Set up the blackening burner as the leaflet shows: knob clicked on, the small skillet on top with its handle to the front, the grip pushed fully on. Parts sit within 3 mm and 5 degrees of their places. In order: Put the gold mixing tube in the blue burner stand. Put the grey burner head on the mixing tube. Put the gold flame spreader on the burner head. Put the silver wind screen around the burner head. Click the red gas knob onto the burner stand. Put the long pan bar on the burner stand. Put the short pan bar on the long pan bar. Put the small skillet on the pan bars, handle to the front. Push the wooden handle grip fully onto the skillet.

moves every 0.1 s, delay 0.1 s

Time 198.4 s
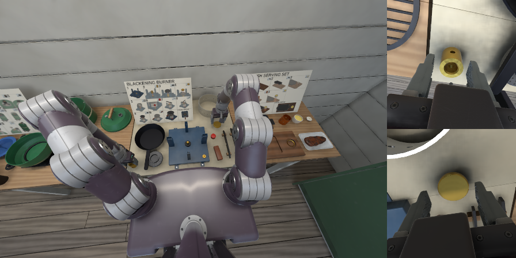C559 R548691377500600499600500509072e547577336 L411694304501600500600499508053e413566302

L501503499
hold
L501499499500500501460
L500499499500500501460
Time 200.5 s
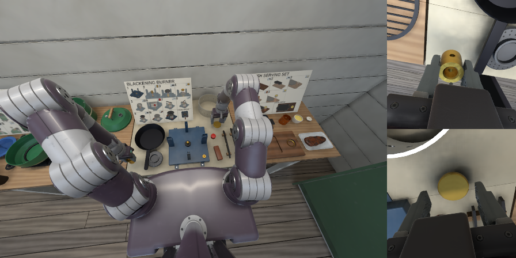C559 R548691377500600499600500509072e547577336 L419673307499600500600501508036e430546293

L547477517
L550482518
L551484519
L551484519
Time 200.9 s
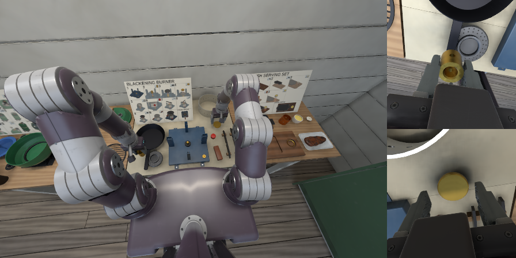C559 R548691377500600499600500509072e547576336 L438664314499600500600501508036e446541291

L551484518
L551484519
L551485519
L551485519
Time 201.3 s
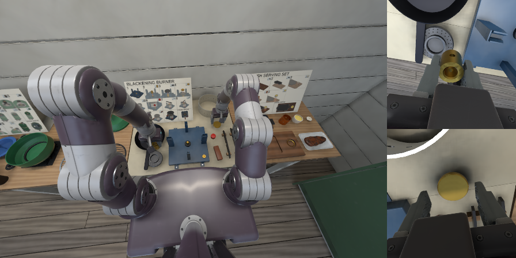C559 R547691377500600499600500509072e547576336 L459658322499600500600501508036e457539290

L551485519
L551490519
L551497520
L546512518
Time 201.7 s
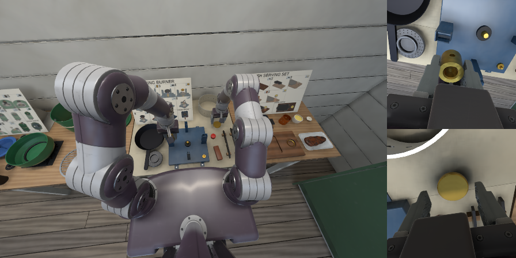C559 R547691377500600499600500509072e547576336 L479654330499600500600501508036e467541292

L539526515
L527537510
L516541506
L506536502
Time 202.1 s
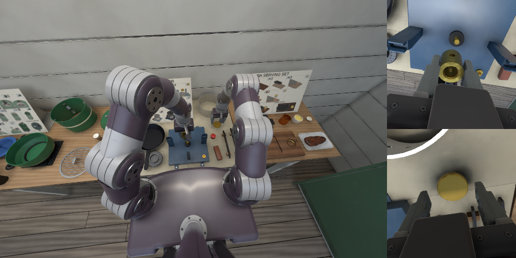C559 R547691377500600499600500509072e546576335 L493665335499600500600501508036e477551302

L501527500501500500500
L499514499
hold
L500499499
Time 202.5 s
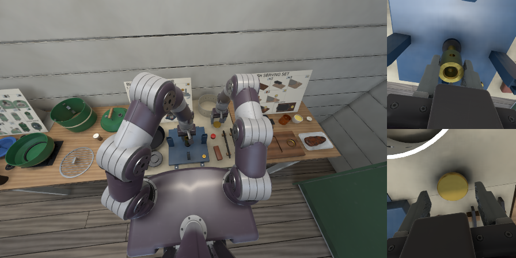C559 R547691377500600499600500509072e546576335 L495675336499600500600501508036e479556306

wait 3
L499499499
L498499499
hold
hold
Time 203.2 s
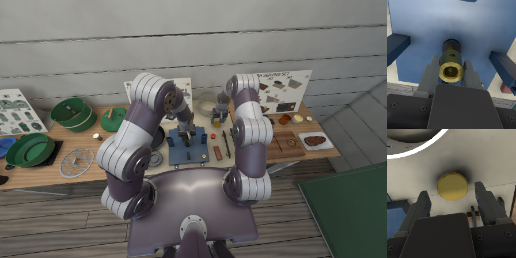C559 R547691377500600499600500509072e546576336 L494675336500600500600500508036e479556306

hold
L500506499
L500513499500500499500
L500515499
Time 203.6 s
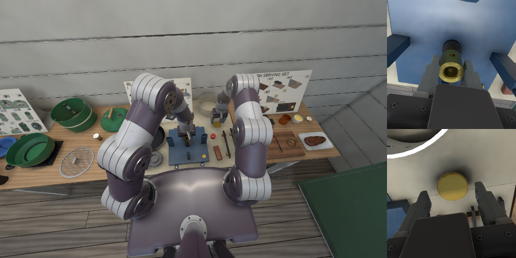C559 R547691377500600499600500509072e546576336 L494678336500600500600500508036e480558308

L500514499
L500513499
L500512499
L499507499
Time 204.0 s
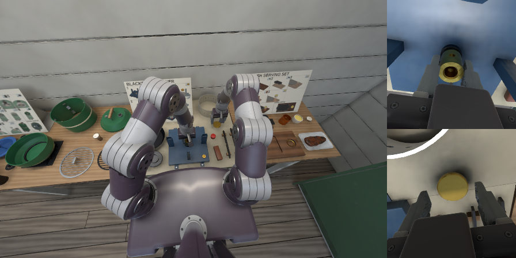C559 R547691377500600499600500509072e546576336 L495684336500600500600500508036e481563311

hold
hold
L499500499500500500514
hold
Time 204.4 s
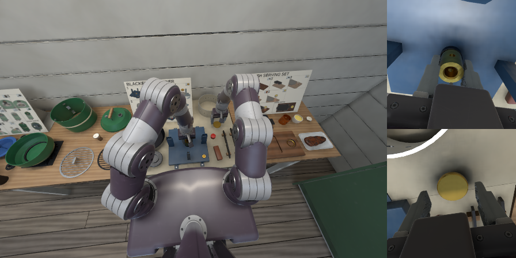C559 R547691377500600499600500509072e546576336 L494685336500600500600500508050e481563311

hold
hold
L500492499
L500479499
L496472495500497500500
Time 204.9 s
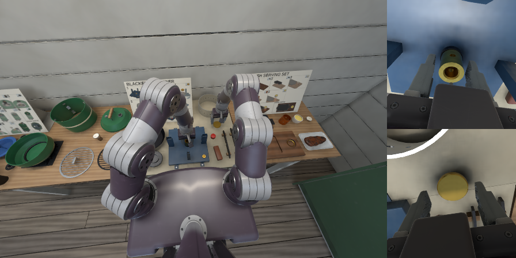C559 R547691377500600499600500509072e546576335 L495683336500600500600500508050e480561309

L490475487500491500500
L484484481500486500500
L480493476500483500500
L478498474500481500526
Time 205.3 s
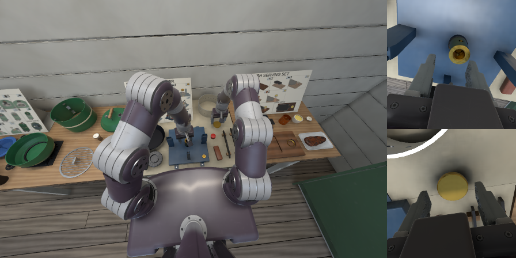C559 R547691377500600499600500509072e546576336 L490674331501600501597499522050e476553304

L477500473500480500500
L476500475499480501500
L475500477499481501500
L474500479500481500500
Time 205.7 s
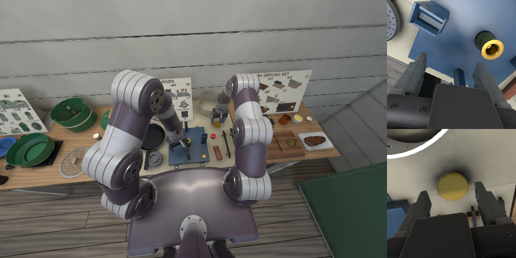C559 R547691377500600499600500509072e547576336 L480674321500600500587500549076e471550301

L473499482500481500500
L472499485500480500500
L470500489500480501500
L468500492500481501500
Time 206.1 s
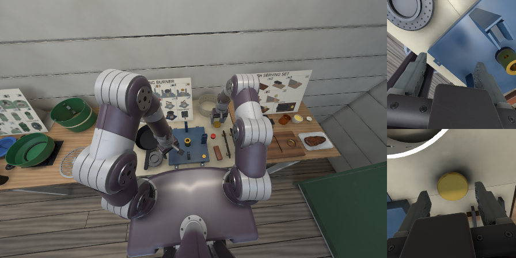C559 R547691377500600499600500509072e547577336 L469674314501600501570499571076e464549300

L467500494499481500500
Re500501501 L467499497500481500500e474501495
L467499499500481500500
L469501499500481500500
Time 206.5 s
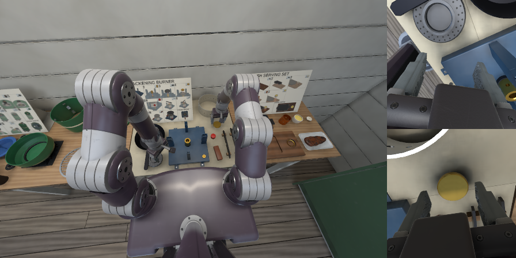C559 R547690377500600499600500509072e547576336 L456674312500600501548499588076e454548299

L473503499500480501500
L478510499500482501500
L483519500500486500500
L489525500500491500500
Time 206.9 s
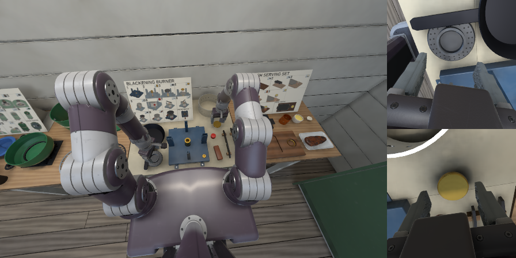C559 R548690377500600499600500509072e547576336 L446677312500600500523500597076e446552303

L495525500
L499519499
L500509499
hold
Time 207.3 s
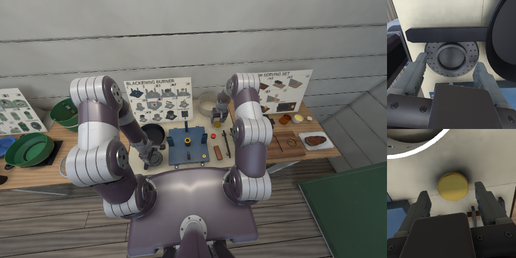C559 R548690377500600499600500509072e547576336 L444686312500600500517500598076e444559309

hold
hold
hold
L500505500
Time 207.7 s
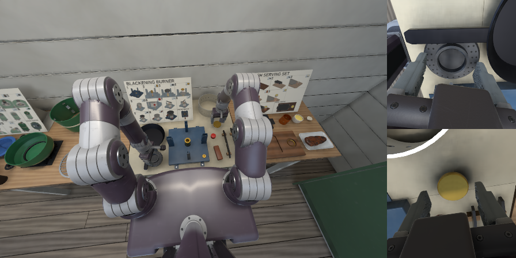C559 R548690377500600499600500509072e547576336 L443686312500600500517500598076e444559309

L500511500
L501513500
L500510500
L500505499
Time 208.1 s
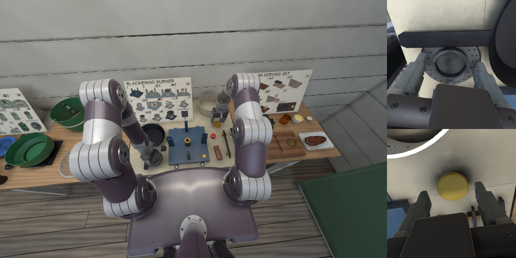C559 R548690377500600499600500509072e547576336 L444691312500600500518500598076e443564312

hold
hold
L500499499500500501460
L500499499500500501460
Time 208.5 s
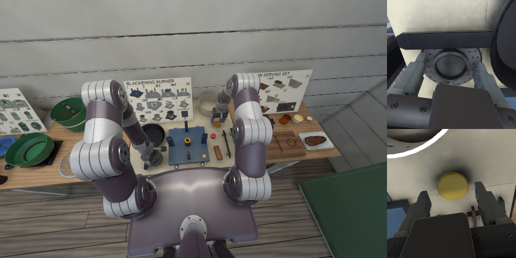C559 R548690377500600499600500509072e547576336 L444692312500600500517500598062e443564312

L500500499500500500460
L500500500500500500490
L500500500500500500490
L500500500500500500490
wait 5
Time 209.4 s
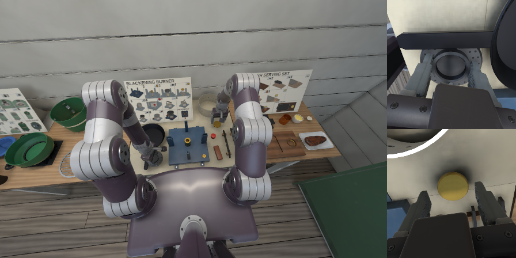C559 R548690377500600499600500509072e547576336 L443692312499600500517500598057e444564313

L500500499500500500519
hold
hold
hold
hold
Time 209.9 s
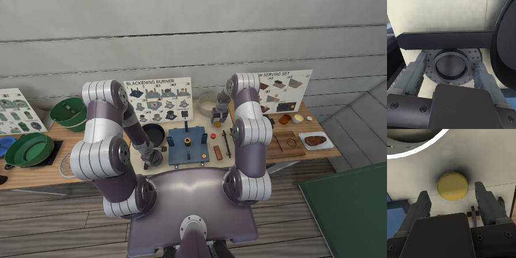C559 R548690377500600499600500509072e547576336 L443692312499600500517500598076e444564312

hold
L500500500500500500460
L500500500500500500460
L500501499500500500460
L500501500500500500490
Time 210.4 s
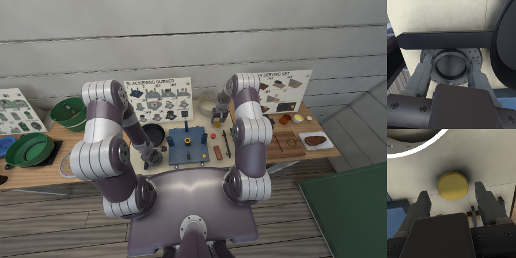C559 R547690377500600499600500509072e547576336 L443692312499600500517500598057e443564312

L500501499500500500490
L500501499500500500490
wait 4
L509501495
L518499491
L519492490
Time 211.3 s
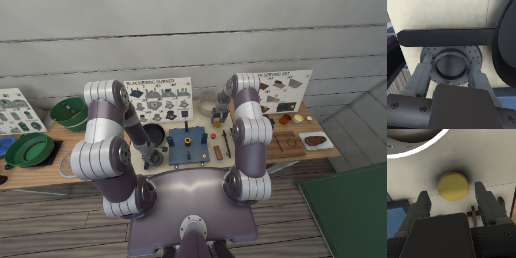C559 R548690377500600499600500509072e547576336 L447692311499600500517500599057e447564312

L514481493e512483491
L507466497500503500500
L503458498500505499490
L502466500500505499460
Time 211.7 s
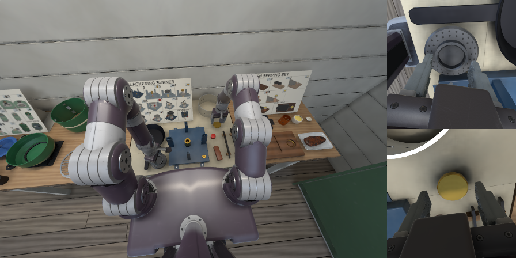C559 R547691377500600499600500509072e547577336 L451681309499600501521500598058e451554304

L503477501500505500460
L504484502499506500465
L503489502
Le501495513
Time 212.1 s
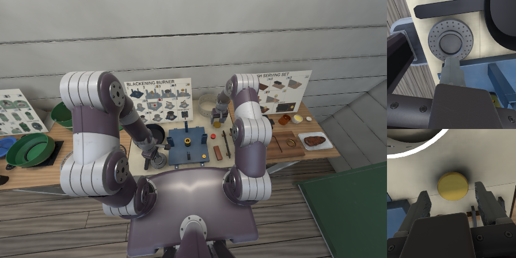C559 R547691377500600499600500509072e547577336 L452674310500600500527500596000e452547298

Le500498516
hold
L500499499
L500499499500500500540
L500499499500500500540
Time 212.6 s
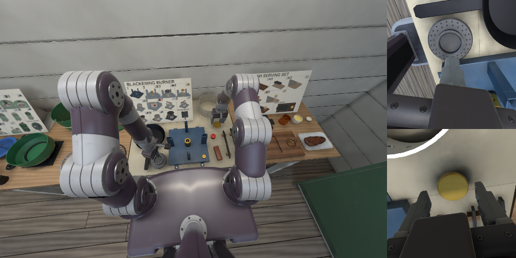C559 R548691377500600499600500509072e547577336 L452673310500600500527500596000e452547298

L500500499500500500540
L500500499500500500540
L500499499500500500536
hold
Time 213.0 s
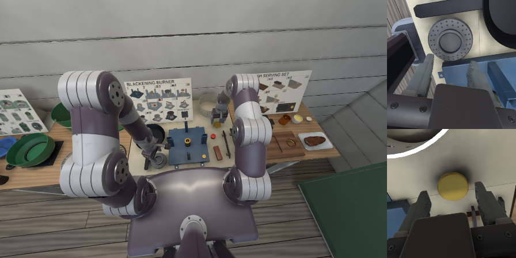C559 R548691377500600499600500509072e547577336 L452674310500600500527500596076e452547298

hold
L499501499501502500500
L497503499501506500500
Re500501501 L496507498500509500500e497507502
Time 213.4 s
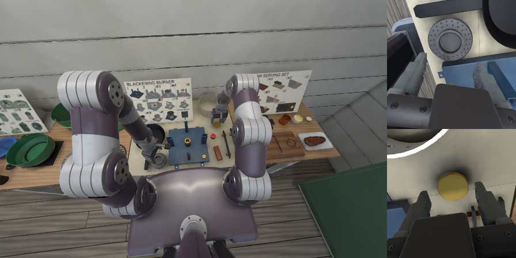C559 R547691377500600499600500509072e547577336 L452674310500600500529500596076e452548299

L496511499500512500500e496510509
L496517499500510500500e495515518
L496523499e495521526
L497525499
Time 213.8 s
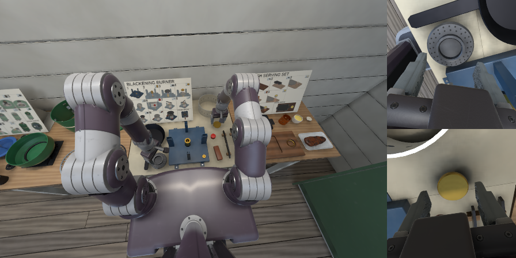C559 R547691377500600499600500509072e547576337 L450680310500600500542500591076e450554305

L499522499
L500514498
hold
hold
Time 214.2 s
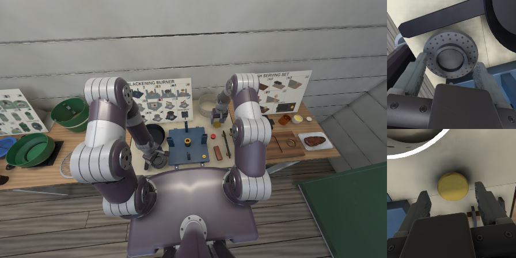C559 R548691377500600499600500509072e547576336 L450688310500600500543500591076e449561310

hold
hold
L500506500
L500513499
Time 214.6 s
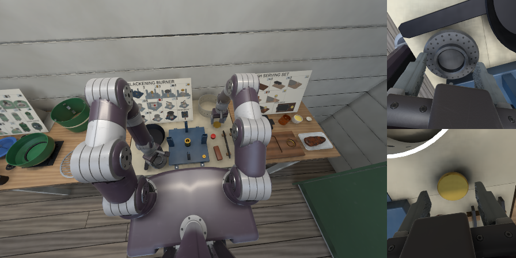C559 R548691377500600499600500509072e547576336 L450688310500600500542500591076e449561311

L501515499
L501512499
L500506499
L500500499
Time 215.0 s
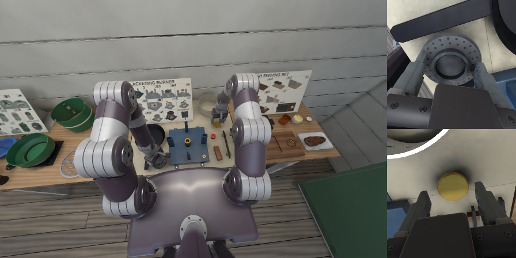C559 R548691377500600499600500509072e547576336 L450693310500600500542500591076e450566313

hold
hold
hold
hold
L500499500500500500460
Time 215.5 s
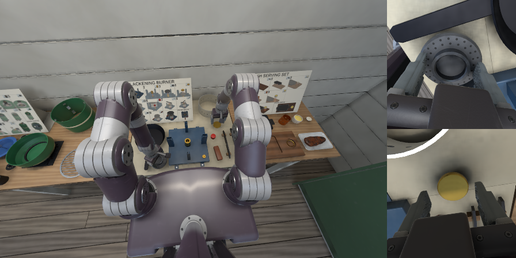C559 R548691377500600499600500509072e547576336 L450693310500600500542500591076e449566314

L500499500500500500460
L500499499500500500460
L500499499500500500490
L500499499500500500490
L500499499500500500490
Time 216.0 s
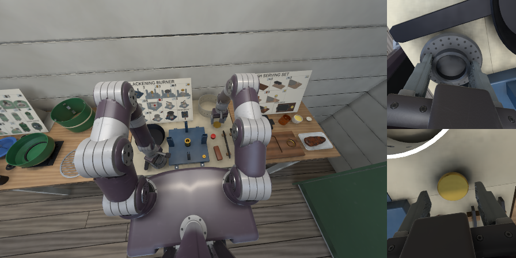C559 R548691377500600499600500509072e547576336 L450693310500600500542500591059e449566314

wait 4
L500486499
L500471499500501500500
L501456500500505500500
L503446500500510500500
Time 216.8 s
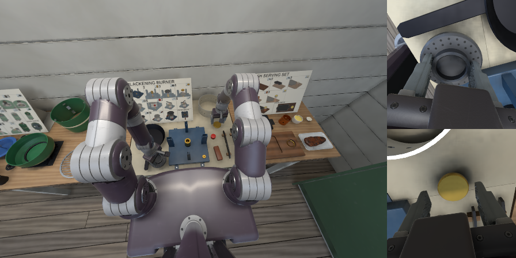C559 R548691377500600499600500509072e547576336 L450683309500600500545500589059e450556306

L509443504500514500500e510454449
L515447509500516500500e513464451
L525456515500517500500e515477463
L533465520500518500500
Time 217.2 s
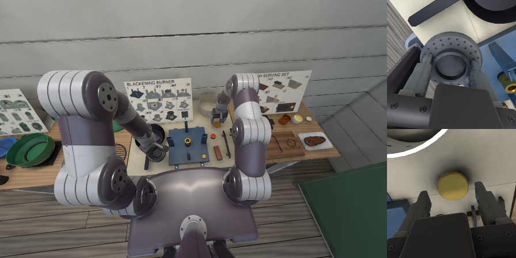C559 R548691377500600499600500509072e547577337 L456662313500600500563501578059e455540288

L541476525500519499500
L546485528500519499500
L548492529500518499500
L548496530501517499500
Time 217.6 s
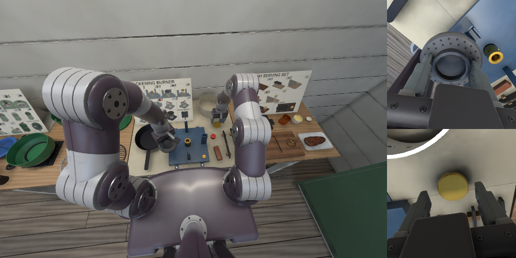C559 R547692377500600499600500509072e547577336 L474656324499600499581502558059e463540288

L548499529501517499500
L546502527501517499500
L535512521501514499500
L522522514501510499500
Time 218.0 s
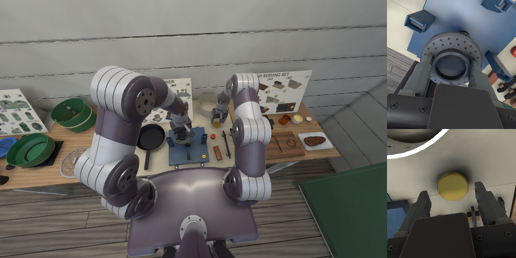C559 R547692377500600499600500509072e546576336 L492658334499600499592501538059e473546296

L510526506500505499500
L504522501
L500512499
hold
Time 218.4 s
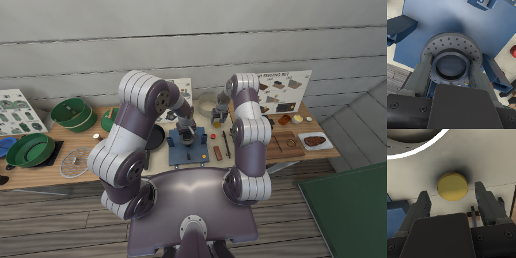C559 R547692377500600499600500509072e546576336 L495668336500600499594501534059e477552302

hold
hold
R500507498 L500504499501501499500
R501515497 L500510499
R501518497 L499513499
